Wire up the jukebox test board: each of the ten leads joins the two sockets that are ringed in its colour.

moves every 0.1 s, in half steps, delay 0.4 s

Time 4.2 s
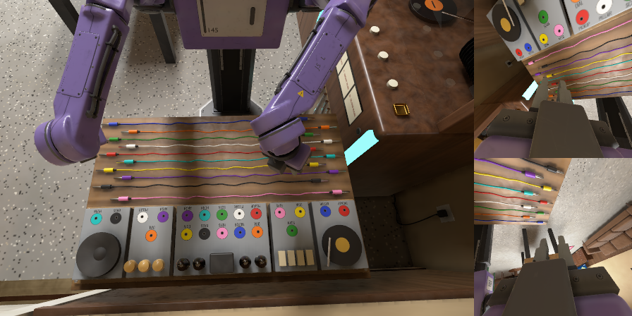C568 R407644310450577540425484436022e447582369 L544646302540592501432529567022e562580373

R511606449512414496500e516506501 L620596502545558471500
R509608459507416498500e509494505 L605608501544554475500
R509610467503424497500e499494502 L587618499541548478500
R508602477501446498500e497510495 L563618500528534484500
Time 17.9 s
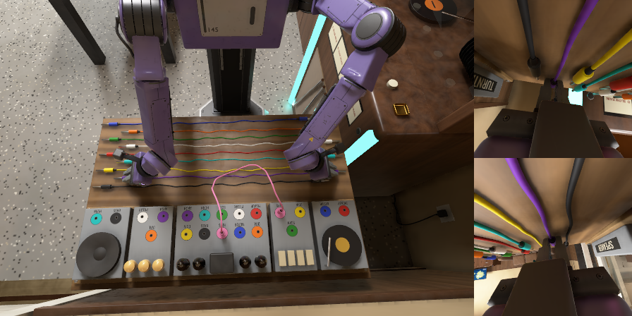C568 R410696309429571496506500400012e451592364 L585696318571571503495500600012e581601368

R498462512e489462515 L498462512e514472515
R498440537e486434531 L498440537e524448529
R496430570e491414547 L496430570e532432542
R493440611e491406560 L494440612e536424552
R493458643499502497500e494408568 L491458642501500498500e534428556
R496478659490512478500e476402578 L486476658e527436551
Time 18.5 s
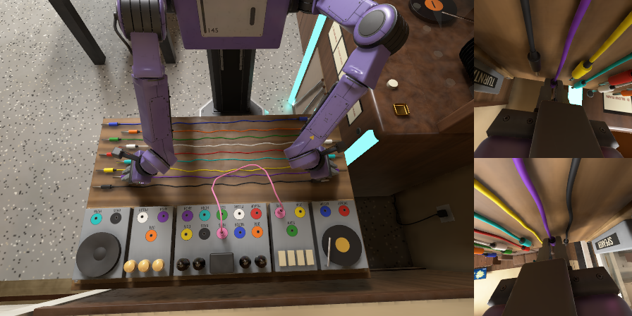C568 R410692311429571496506500400012e450587366 L585692319571571503496500600012e582597370

R505486657482522458500e453400590 L472484653502500501500e517446546
R527484621479526449500e432408591 L434482615501498515500e508456534
R552480578480526447500e424426582 L391476567500498532500e506470527
R564476530482524452500 L353474517498498552500e511486518
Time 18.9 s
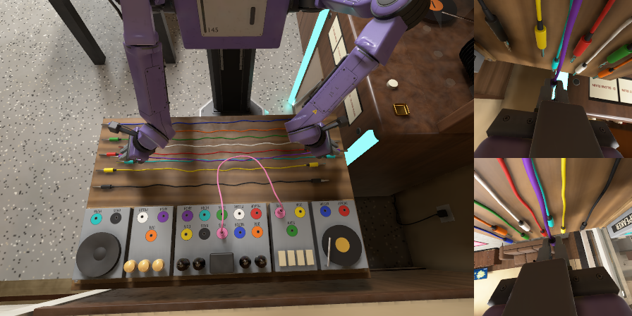C568 R409684330431572495505498400012e449572377 L583684339571571502496501600012e588586378

R563476494484522459500 L332474480498500565500e518502510
R559476473485518463500 L319474461496500575500e523520501
R556478466486518466500 L314474451497500579500e522532490
R552478463485516468500 L313472448496500581500e518542483
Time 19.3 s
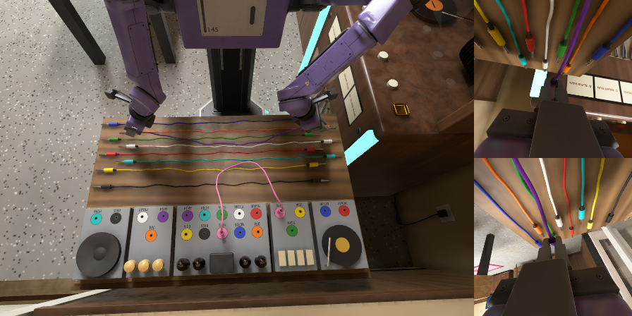C568 R416680346455589493487486402012e439559390 L566680353557582502496501600012e590580383

R551478462487516468500 L311472446496500581500e513548475
R549478459487516468500 L310474443494500582500e504556468
R549478455485516468500 L311474440494498582500e497562463
R547478452486516466500 L313474436492488582500e492562461
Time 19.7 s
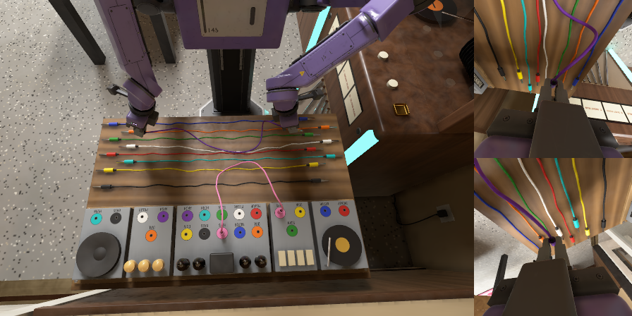C568 R425677340471595489475482405012e430557394 L537676346520598501496500600012e592583382

R547476448484518465500 L318472431490476581500e485558463
R546476444485518463500 L328470428487462578500e476550465
R542476436483520463500 L339470421484452573500e466536468
R542476425482520458500 L351468410480444567500
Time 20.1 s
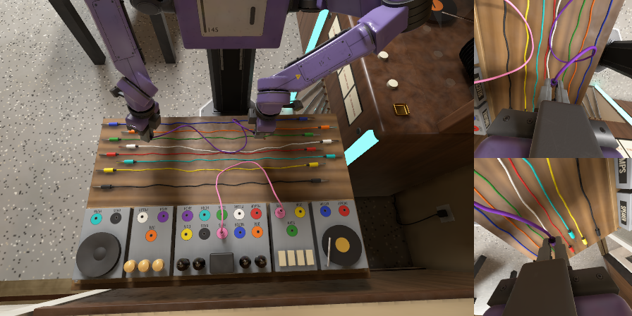C568 R432674334485598484464480409012e422557396 L511673338482598499495500600012e591592376

R540474412478524453500 L363466400478442560500
R536472392475528443500 L385462384482442542500e396464478
R530472373473532436500 L409458369489442526500e380464481
R526472359470534431500 L435460354494444513500e380482481
